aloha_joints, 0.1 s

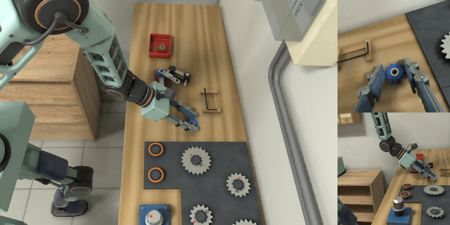R joints -17 44 16 125 -137 47 -21, 563 193 23, 76 -1 -65, -2 -100 0, 40. Torso joints 345. Base. Camera 440 -264 769, 6 55 -84, 100 -2 6
[-0.294, 0.773, 0.286, 2.188, -2.392, 0.822, -0.373, 0.29, 0.345, 0.000, 0.000, 0.000]

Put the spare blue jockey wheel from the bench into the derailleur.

[-0.294, 0.763, 0.287, 2.191, -2.386, 0.816, -0.377, 0.01, 0.345, 0.000, 0.000, 0.000]
